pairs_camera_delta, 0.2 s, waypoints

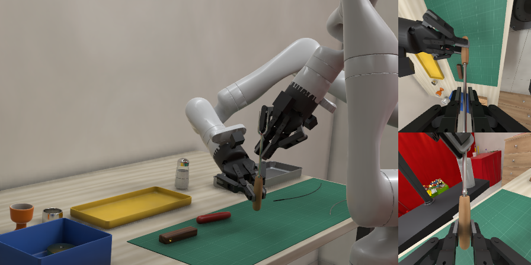R 127 134 1525, 39 57 -72, -92 24 -31, 18. L 146 31 1438, -57 82 11, 60 50 -63, 13. Camera 501, 7 -98 -18

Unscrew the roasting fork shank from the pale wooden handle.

R: position x=+0 y=+0 z=+0 rotation rx=+0.3 ry=+0.3 rz=+0.0 grip=-18 | L: position x=+2 y=+1 z=-2 rotation rx=+0.3 ry=+3.3 rz=+2.8 grip=-13
